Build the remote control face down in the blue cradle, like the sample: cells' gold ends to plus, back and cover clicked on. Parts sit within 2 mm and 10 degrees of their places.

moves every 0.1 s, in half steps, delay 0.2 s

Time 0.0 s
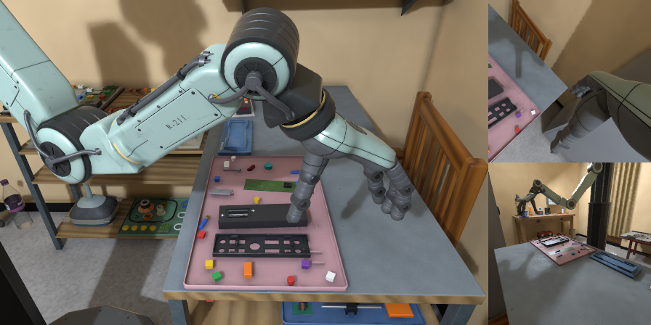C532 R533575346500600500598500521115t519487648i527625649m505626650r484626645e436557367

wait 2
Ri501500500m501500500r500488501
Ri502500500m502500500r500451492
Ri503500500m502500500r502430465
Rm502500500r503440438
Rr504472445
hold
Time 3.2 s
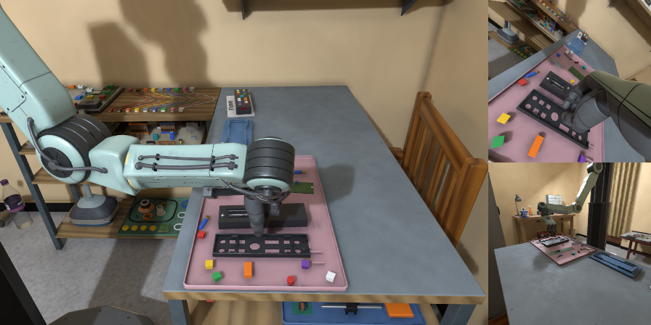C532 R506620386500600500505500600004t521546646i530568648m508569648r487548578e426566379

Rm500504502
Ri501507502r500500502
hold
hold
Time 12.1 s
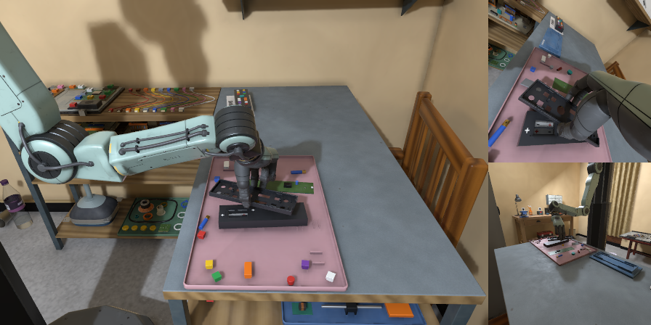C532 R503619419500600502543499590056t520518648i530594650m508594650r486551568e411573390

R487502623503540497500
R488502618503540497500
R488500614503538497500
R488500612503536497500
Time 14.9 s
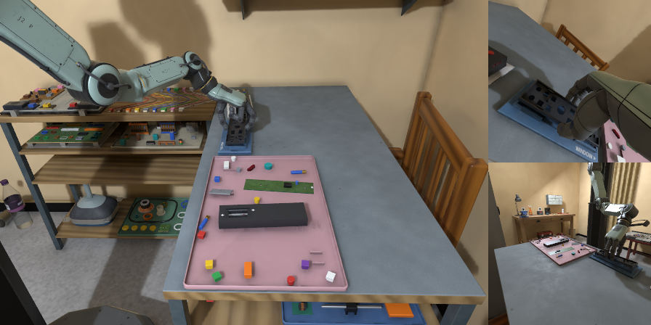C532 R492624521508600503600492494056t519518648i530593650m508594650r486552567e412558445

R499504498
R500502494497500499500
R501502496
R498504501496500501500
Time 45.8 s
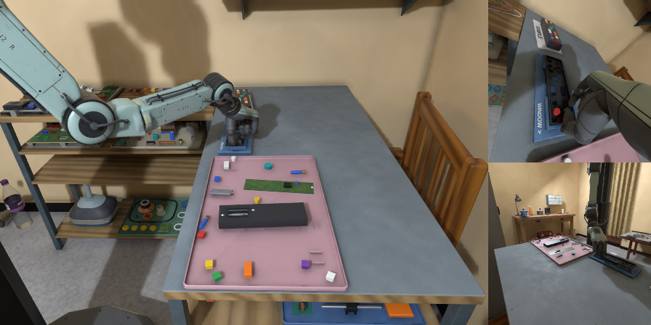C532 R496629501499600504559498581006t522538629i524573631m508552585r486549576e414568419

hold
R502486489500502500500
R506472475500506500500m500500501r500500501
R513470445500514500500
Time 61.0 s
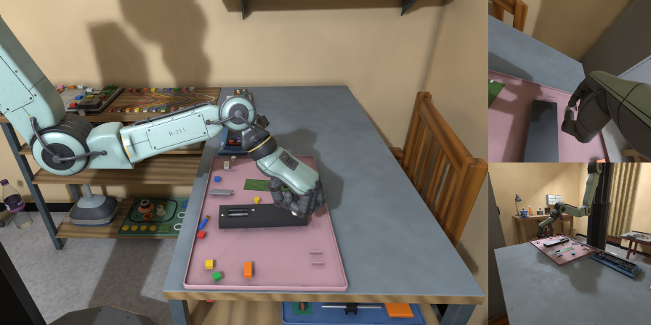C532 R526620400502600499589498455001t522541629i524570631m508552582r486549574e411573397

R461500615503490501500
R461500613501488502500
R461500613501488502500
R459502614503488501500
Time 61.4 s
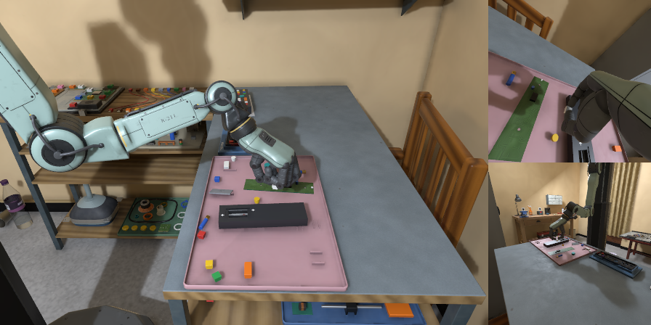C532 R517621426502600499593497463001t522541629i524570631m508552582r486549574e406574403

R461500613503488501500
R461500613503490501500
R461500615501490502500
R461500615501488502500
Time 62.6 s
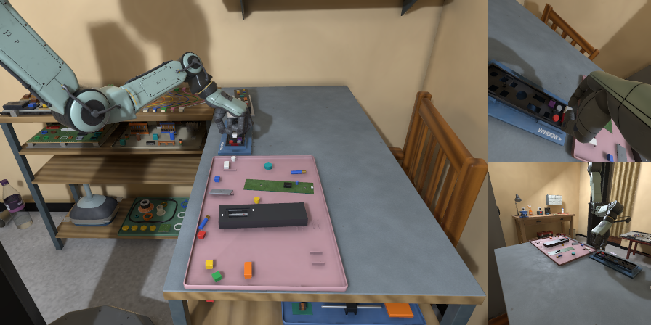C532 R491622500502600499599498486001t522541629i524570631m508552582r486549574e408567431

R498512505
hold
hold
hold
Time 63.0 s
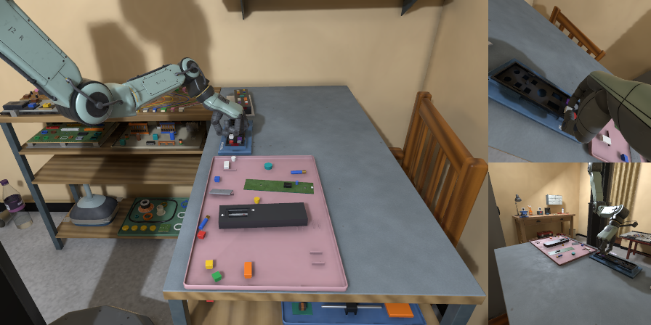C532 R488628506502600499599498489001t522541629i524570631m508552582r486549574e408565434

hold
R500502500500504500500
R499502498500508500500
R500504500500506500500
R500506500
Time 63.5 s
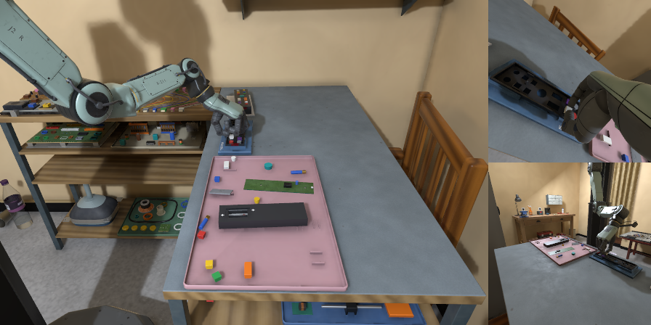C532 R488628506502600500599498488001t522541629i524570631m508552582r486549574e408565435

R500506500
Rt500502499i500498499
Rt500501500i500499500
Rt500499500i500501500
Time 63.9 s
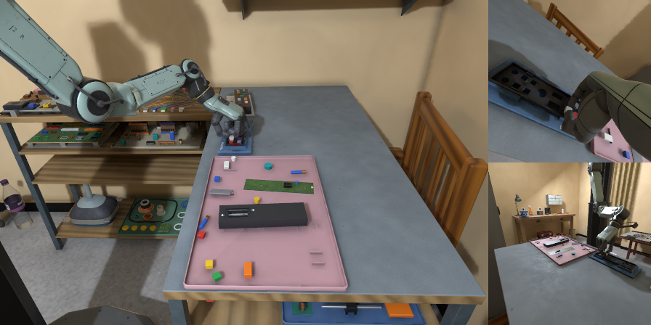C532 R488629506502600500599498485001t522541629i524570631m508552582r486549574e408564435

hold
Rt500498500i500502500
Rt500497500i499504500m500500502r500500502
Rt500498500m500500503r500499504
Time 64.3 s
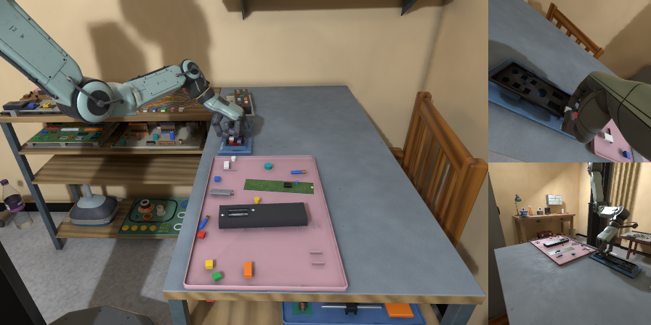C532 R488629506502600500599498485002t522540629i524570631m508552582r486549574e408564435

Rr500499504
Rm500500503r500499504
Rt500501500m500500503
hold
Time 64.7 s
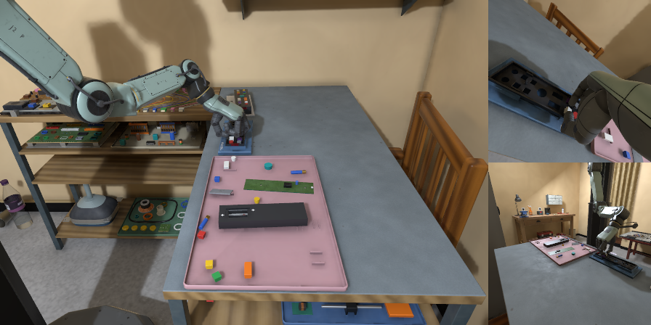C532 R488629506502600500599498485006t522538629i524574631m508552585r486548577e408564435

Rm500500503
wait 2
R500496500
R500492500
R492494501
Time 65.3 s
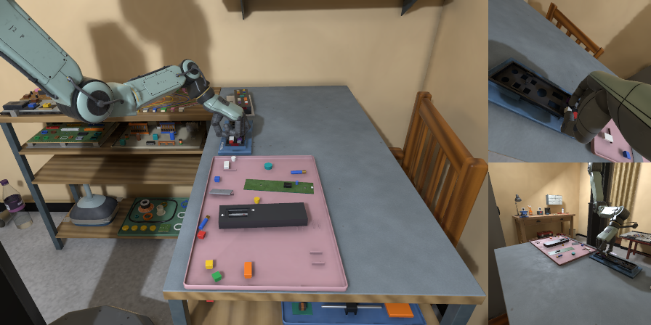C532 R488629506502600500599498485005t522539629i524574631m508552589r486548579e408564435

R484498501
R479500501
R480500503
R488502502
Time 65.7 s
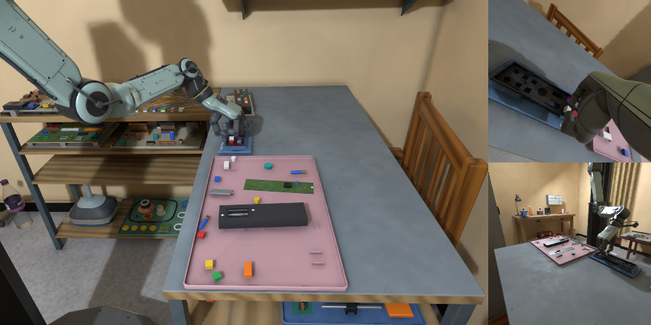C532 R487628506502600500599498485005t522539629i524574631m508552590r486548579e407565435

R498506501
R500508500
R500506500
R500506500
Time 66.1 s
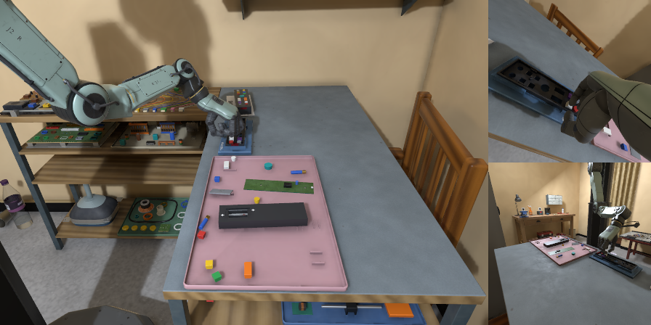C532 R484629506502600500599498485005t522539629i524574631m508552590r486548579e406565434

hold
R499504498
hold
R500498500
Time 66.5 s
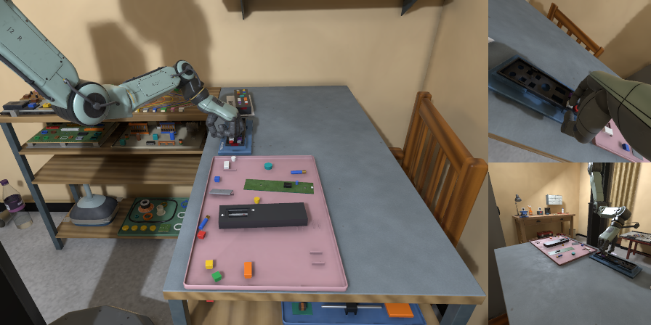C532 R484629507502600500599498485005t522539629i524574631m508552590r486548579e406565435

R500494500
R500488500
R500484500
hold
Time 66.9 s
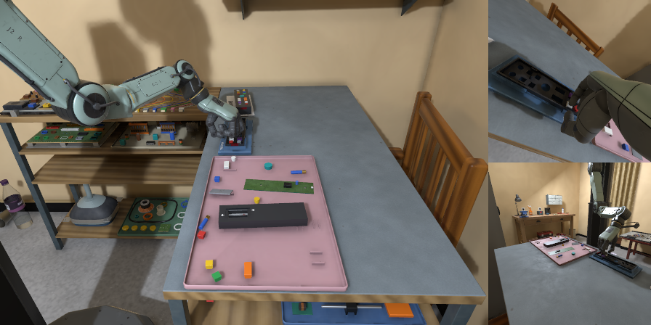C532 R484629507502600500599498485005t522539629i524574631m508552590r486548579e406565434

R500496500
hold
hold
hold
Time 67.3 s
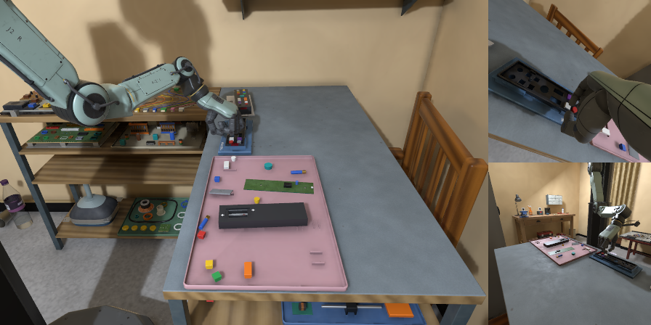C532 R484627507502600500599498485005t522539629i524574631m508552590r486548579e406565434

R501488491
R503478478
R506482449
R507488423
R510494399500498500500
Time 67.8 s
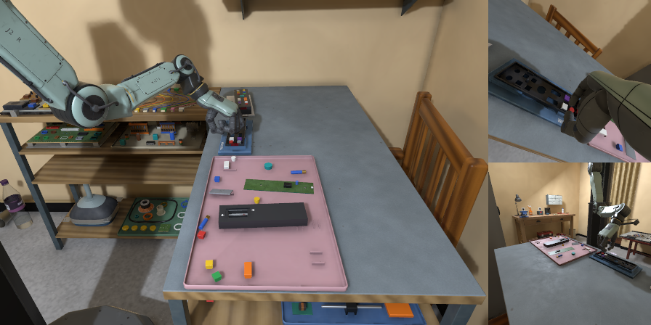C532 R484625504502600500599498485005t522539629i524574631m508552590r486548579e405566432

R512498386
R512502382
R512502382498498501500
R512500382
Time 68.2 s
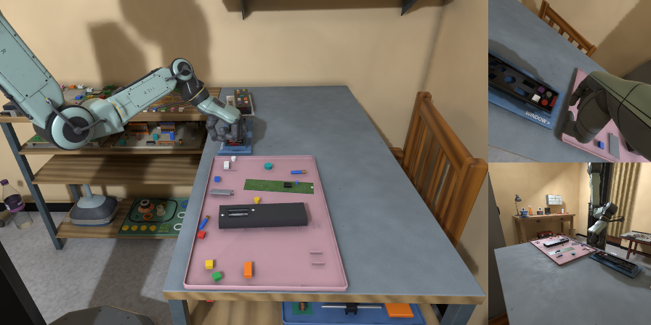C532 R486623484502600500599498486005t522539629i524574631m508552590r486548579e400573417

R512500382
R512500382500500500500
R512500382
R512500382497498499500
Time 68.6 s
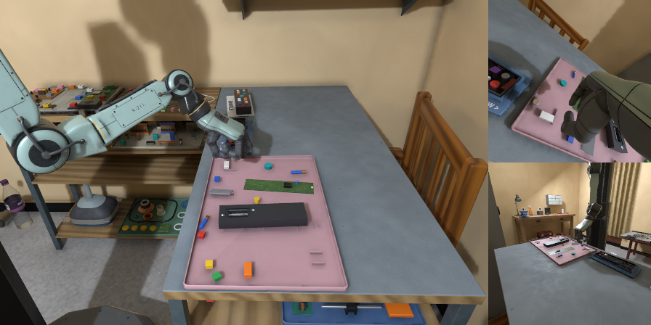C532 R489623457502600500599498487005t522539629i524574631m508552590r486548579e392577403

R513500383
R513500383
R513502383500500500500
R513502383500498500500
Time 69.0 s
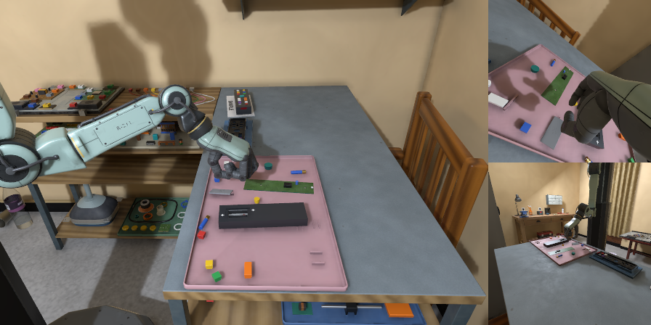C532 R492623431502600500599498488005t522539629i524574631m508552590r486548579e383578394

R513500383
R512500382
R512500382497500499500
R513500383
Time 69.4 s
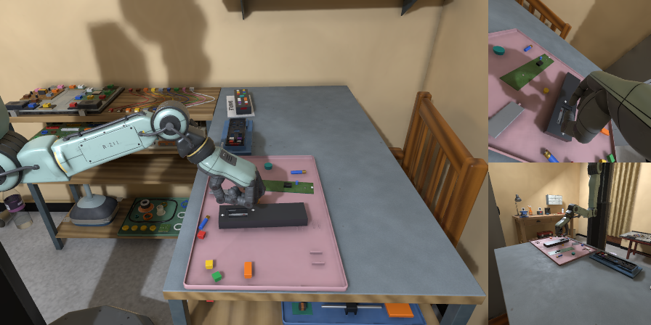C532 R495623405501600501599499490005t522539629i524574631m508552590r486548579e379578392

R513502385498498501500
R512514399
R509526421
R505528452
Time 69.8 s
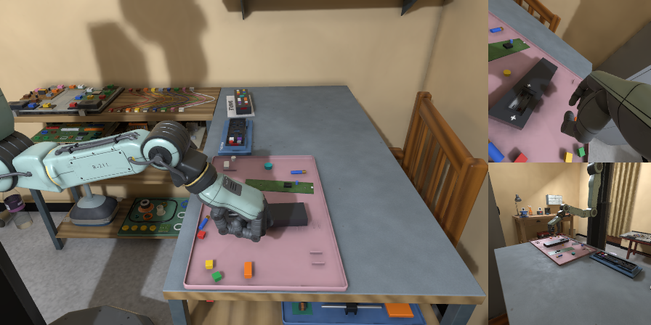C532 R498623379502600501600499491005t522539629i524574631m508552590r486548579e383578392

R503522478
R500512494
hold
hold
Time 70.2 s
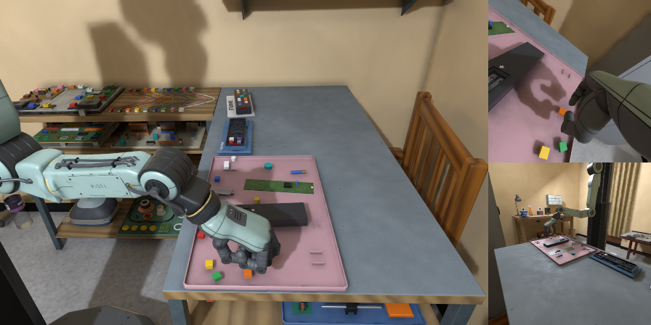C532 R499629367501600500600499491005t522539629i524574631m508552590r486548579e386578390

hold
R501504502
R503508501
R502512499
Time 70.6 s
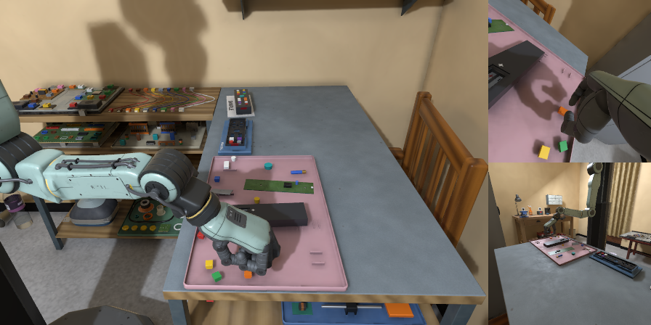C532 R499629367501600500600499491005t522539629i524574631m508552590r486548579e386578390

R500514500
R500514500
R500510500
R500506500
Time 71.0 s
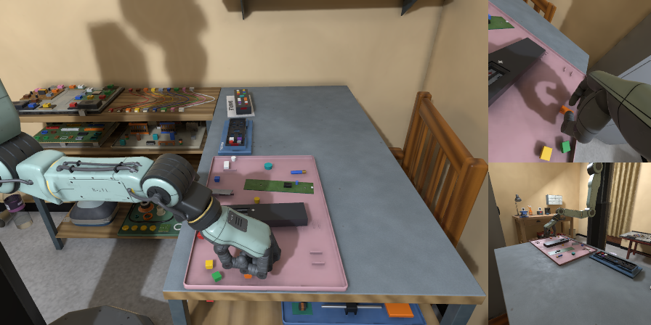C532 R499632367501600500600499491005t522539629i524574631m508552590r486548579e386578390

R500504500t500501500i500498500
Rt501504500i501494500
hold
Rt500504500i501494500
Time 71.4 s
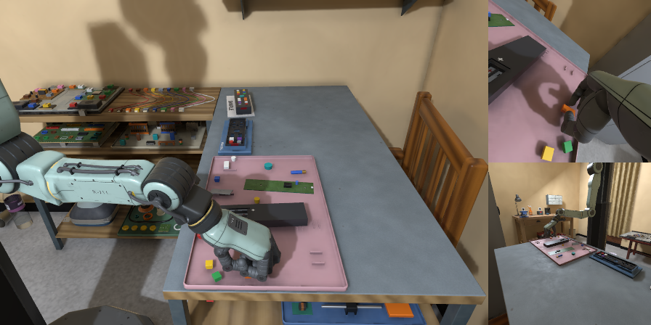C532 R500633367501600500600499491004t522539629i524573631m508552590r486548579e386578390

Rt500499499i500498499
Rt500501498i500497498m500500498r500501498
R501500502m500500496r500500497
R500484506t500504499i500497499r500500496
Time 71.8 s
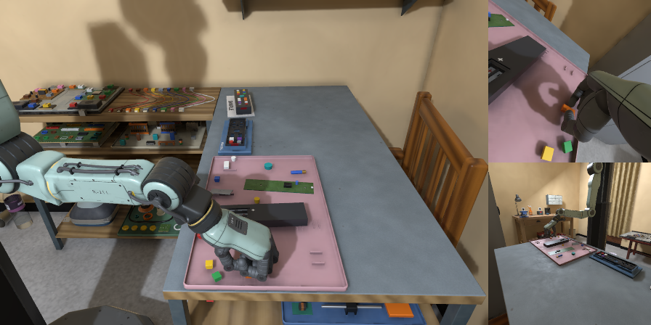C532 R499633367501600500600499491001t522541629i524569632m508552590r486548579e386578390

R498466518m500500496r500500497
R495450548
R495444578i501497498m500501497r500501498
R493458604
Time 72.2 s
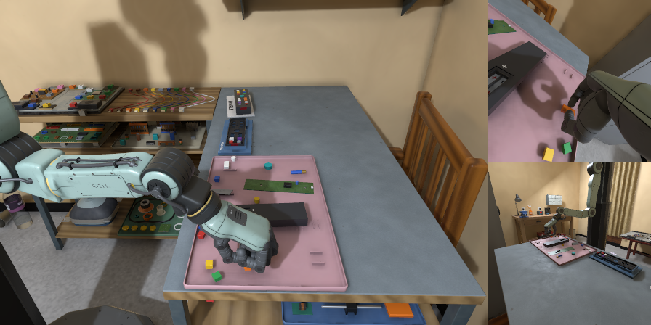C532 R499628370501600500600499491001t522541629i524569632m508552585r486549575e385578391

R492480619500500500500
R492496625
R492500625
R492500625
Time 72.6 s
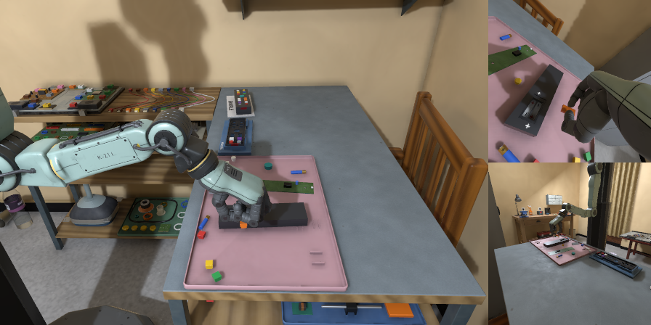C532 R497621394502600499600498490001t522541629i525569631m508553583r486549574e381578392

R492500625
R492502625
R492502625
R490500626503500501500
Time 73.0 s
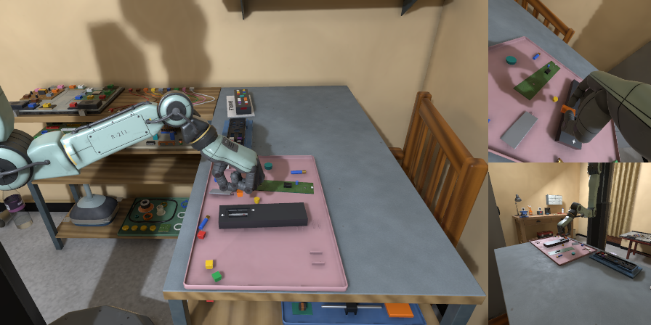C532 R496621421502600499600498490001t522541629i525569631m508553582r486549574e383578393

R492500625
R492500625
R492500623
R492498623
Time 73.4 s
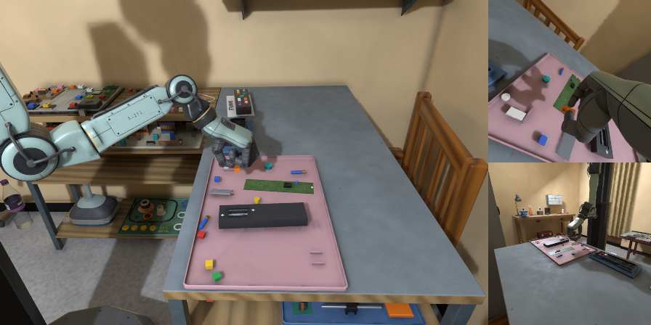C532 R494621449502600499599498490001t522541629i525569631m508553582r486549574e390577399

R492498625
R492500625502502499500
R492500623
R492500623
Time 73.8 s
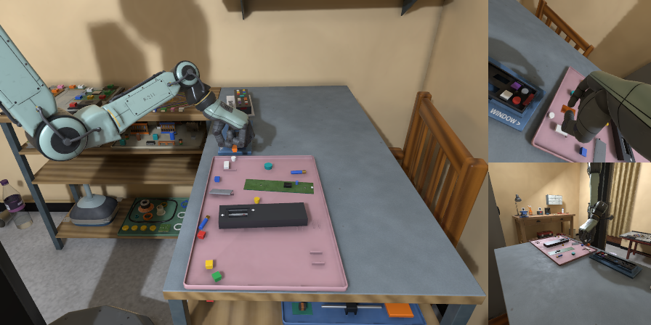C532 R492621477502600499599498490001t522541629i525569631m508553582r486549574e399574412

R491502622
R491514609
R495526589t502503498
R497528554
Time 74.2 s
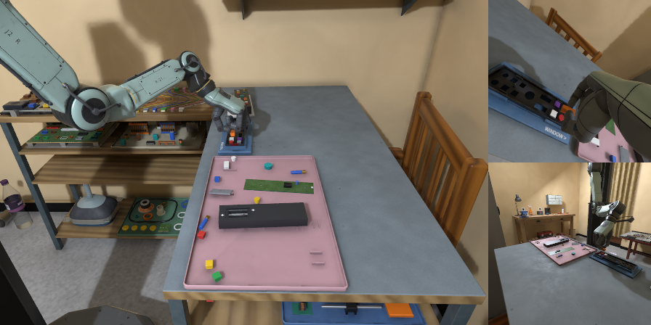C532 R489622504502600499599498489001t522541629i525569631m508553582r486549574e407567431

R498524524
R499514504
hold
hold
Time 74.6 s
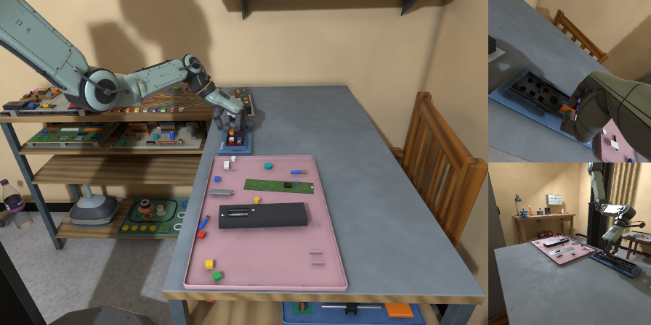C532 R488628515502600499599498489001t523540629i525569631m508553582r486549574e411560442

R500500500
hold
hold
hold
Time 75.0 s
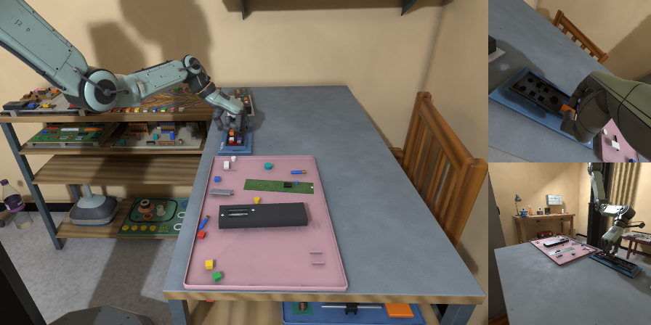C532 R489627515502600500599498489001t523540629i525569631m508553582r486549574e411560441

R501500497503498501500
R501500497505494502500
R499502498505492502500
R499502498507492502500
R499504498
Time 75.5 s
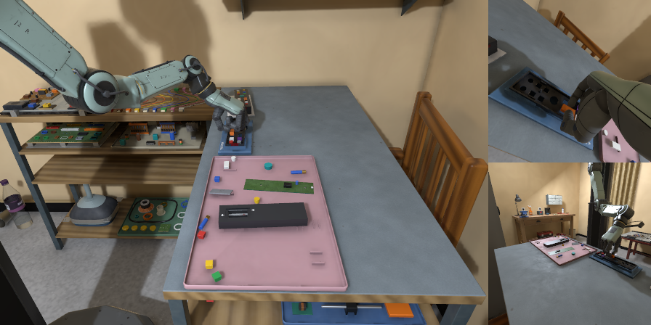C532 R489627514501600502600499491001t523540629i525569631m508553582r486549574e411561440

R499506498
R500506500
R500504500t500503499i500498500
Rt500501500i500499500
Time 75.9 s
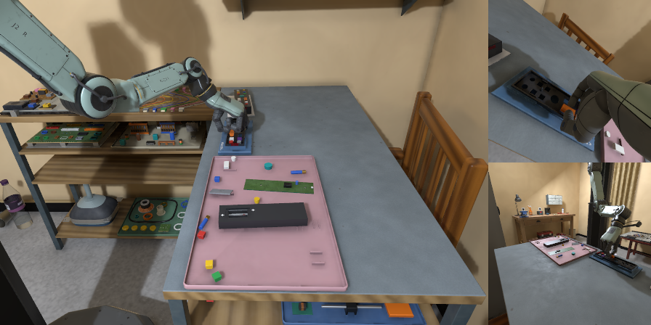C532 R489628514500600505600500495001t523540629i525569631m508553582r486549574e410562438

Rt500499500i500501500
hold
Rt500498500
Rt499497500i499505500m500500503r500500502
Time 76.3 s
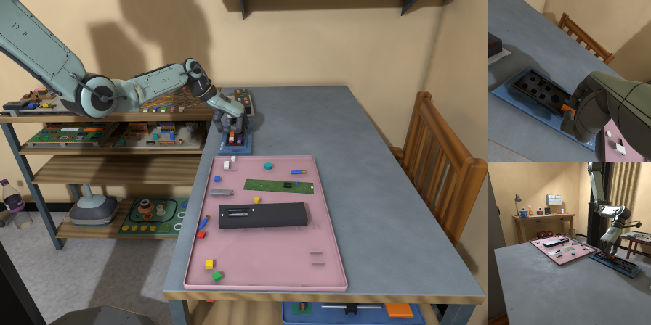C532 R489629514500600505600500495001t523541629i525569632m508553582r486549574e410562438

Rt499498500m500499505r500499504
Rt499500499i499503499m500500505r500499505
Rm500500504
Rr500500502
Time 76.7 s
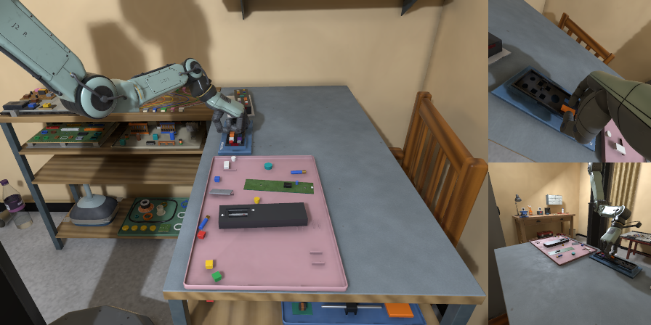C532 R489629514500600505600500495006t523538629i524573631m508553585r486549575e410562438

hold
hold
R500494500
R500490500
R492492496498500501500
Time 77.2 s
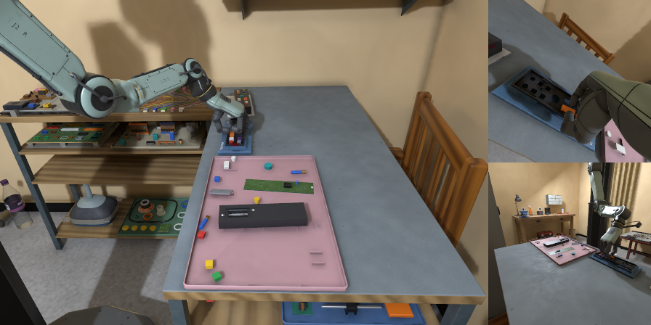C532 R489629514500600505600500495005t522539628i524574630m508553589r486548579e410562438

R483498493494500500500
R478500493493500498500
R481500494495500498500
R488504496496500499500
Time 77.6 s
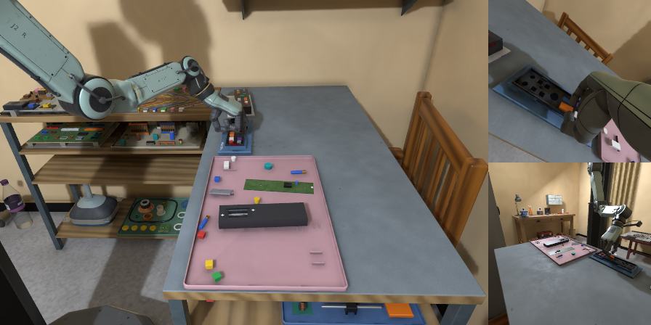C532 R486628513500600502600500495005t522539628i524574630m508553589r486548579e409563437

R495506498
R500508500
R500510500
R500508500
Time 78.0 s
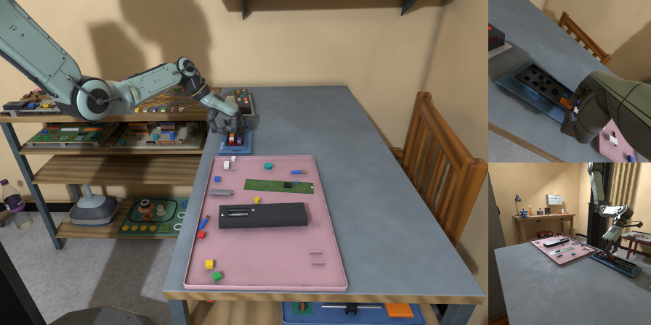C532 R484628512501600500600499495005t522539628i524574630m508553589r486548579e407564437

R499510498500500500500i500501501
hold
Ri499502502
R497502499i499502503
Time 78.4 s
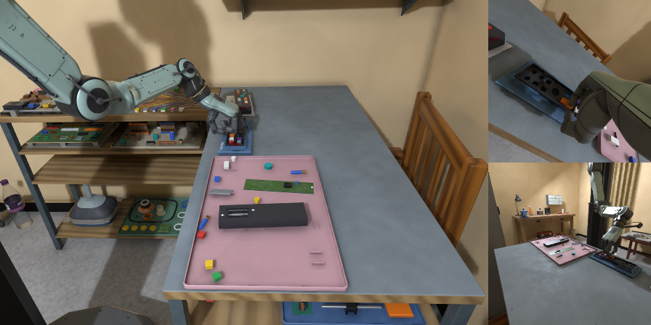C532 R484629513502600500600498495005t522539628i524573629m508553589r486548579e407563437

R497496499
R499490498
R499486498
R500488500
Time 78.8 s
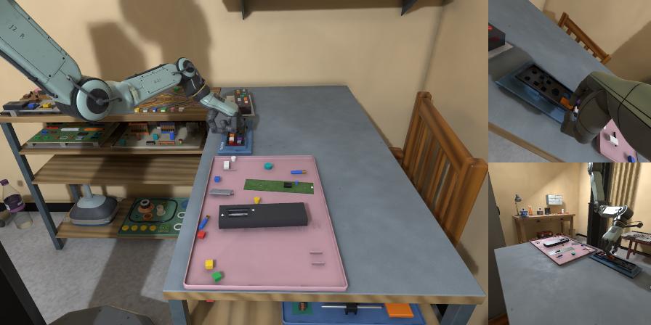C532 R484628512502600500600498495005t522539628i524574631m508553589r486548579e407564437

Ri500500499
Ri500499499
hold
hold
hold
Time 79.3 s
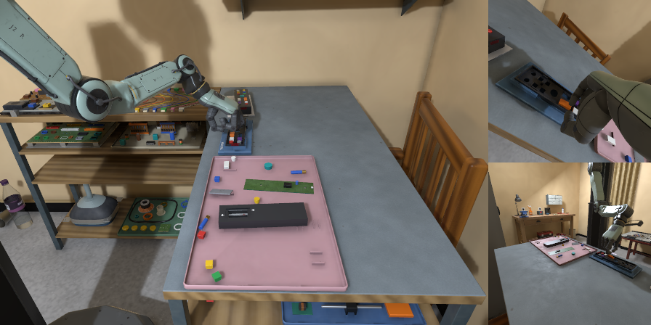C532 R484626512501600500600499495006t522539628i524574631m508553589r486548579e407564437

hold
R500504500
R502508499
R502506499
R500502500
R499504498
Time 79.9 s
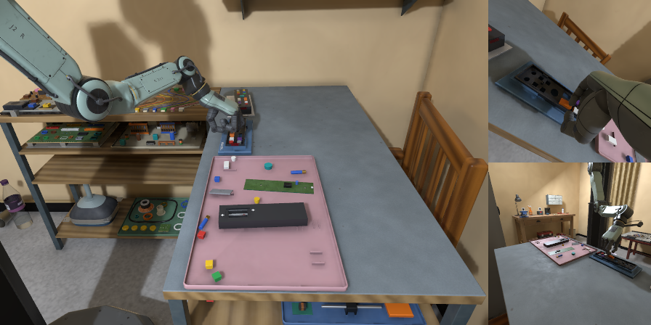C532 R484627512501600500600499495006t522539628i524574631m508553589r486548579e407564437

R499508498
R500510500
R500510500
R500512500
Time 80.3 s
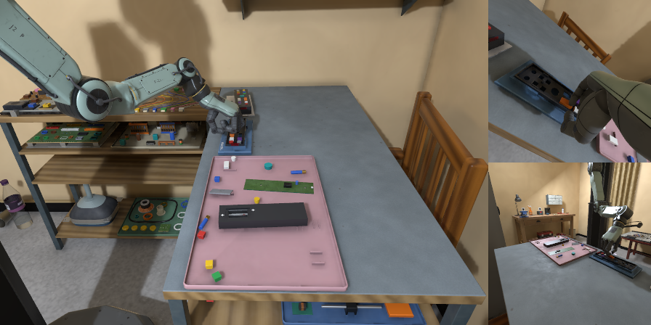C532 R484628512501600500600499495005t522539628i524574630m508553589r486548579e407564437

R500508500
hold
Ri500502501
R500500500
R500492500
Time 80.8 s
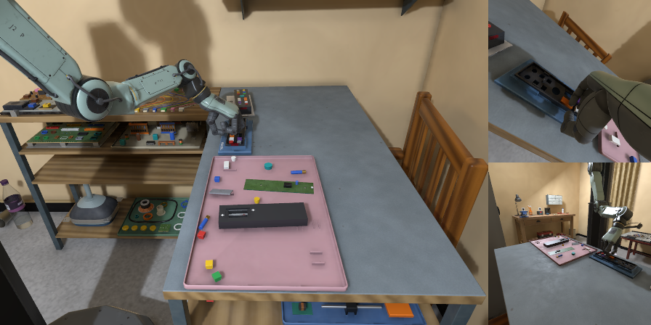C532 R484630512502600500600498495005t522539628i524573630m508553589r486548579e407564437

R500484500i499502501
R499480498i499500500
R499488498i500499500
R500496500
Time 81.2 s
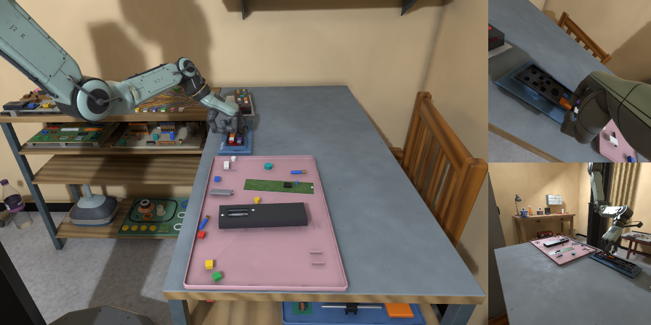C532 R484628512501600500600499495006t522539628i524575631m508553589r486548579e407564437

hold
hold
hold
hold
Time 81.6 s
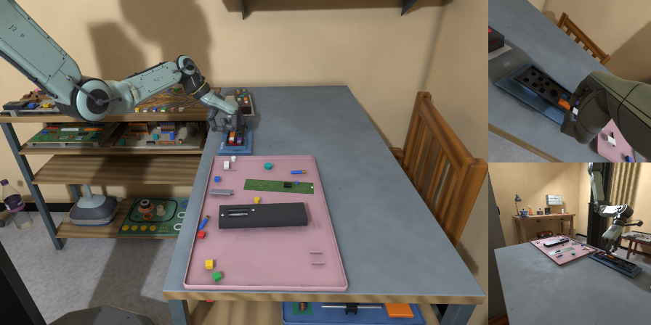C532 R484627512501600500600499495006t522539628i524574631m508553589r486548579e407564437

R500490494
R500482483
R501486460
R501492434
R500496409
